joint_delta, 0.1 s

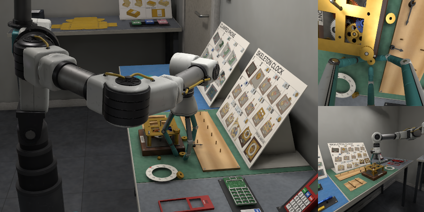R joints 92 60 -90 109 -94 87 -107, 484 -233 12, 0 0 -100, 91 -41 0, 29, tips 0 -21 200, 18 10 200, -18 10 200. Torso joints 261. Camera 179 -1413 683, 17 91 -38, 98 -19 -1

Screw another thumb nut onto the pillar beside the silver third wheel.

R499500499500500500500490t500505500i495497500m505498500
